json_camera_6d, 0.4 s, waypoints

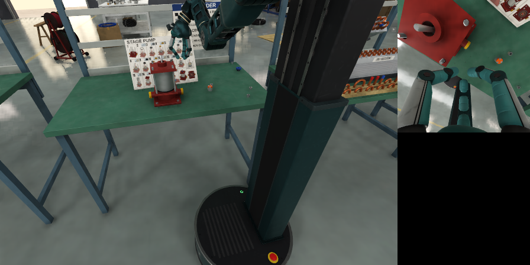R -85 -387 1001, -2 80 60, 95 -16 25, 20, tips 0 -21 151, 15 9 150, -15 9 150. Base. Camera 1328, -3 -79 -62
{"arm": {"position": [-0.085, -0.387, 1.001], "rotation": [-0.297, -0.582, 0.757, 0.955, -0.161, 0.251], "gripper": 0.020, "thumb": [0.000, -0.021, 0.151], "index": [0.015, 0.009, 0.150], "middle": [-0.015, 0.009, 0.150]}, "base": [0.000, 0.000, 0.000]}

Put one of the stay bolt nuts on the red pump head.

{"arm": {"position": [0.010, -0.287, 1.059], "rotation": [-0.199, -0.593, 0.780, 0.980, -0.124, 0.155], "gripper": 0.029, "thumb": [0.000, -0.023, 0.152], "index": [0.020, 0.011, 0.152], "middle": [-0.019, 0.011, 0.152]}, "base": [0.000, 0.000, 0.000]}
